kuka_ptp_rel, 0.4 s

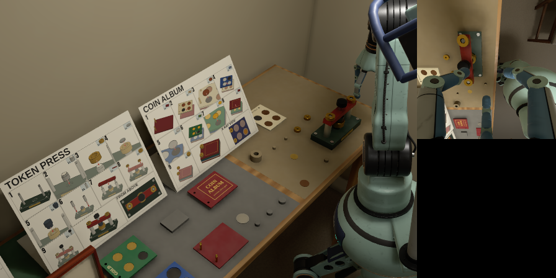R joints 96 2 121 12 58 145, -34 -360 221, 1 -1 -100, -39 92 -1, 69, tips 0 -43 147, 37 22 147, -37 21 147. Torso joints 230. Base. Camera 343 1015 1132, 8 -76 -65, -99 -10 0

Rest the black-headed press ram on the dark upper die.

PTP_REL {A1 0.28, A2 0.00, A3 0.31, A4 0.04, A5 -0.27, A6 -0.35}
GRIP(69.7)
